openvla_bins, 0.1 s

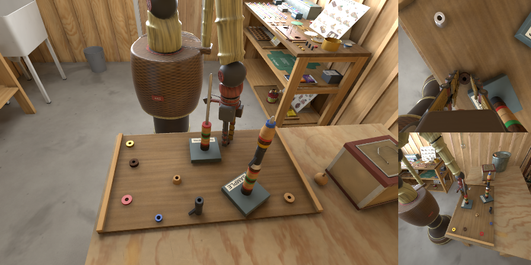R 107 24 833, 2 73 68, -35 65 -68, 31. Camera 622, 4 -72 -69

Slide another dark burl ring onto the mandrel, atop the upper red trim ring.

128 125 124 128 128 128 51
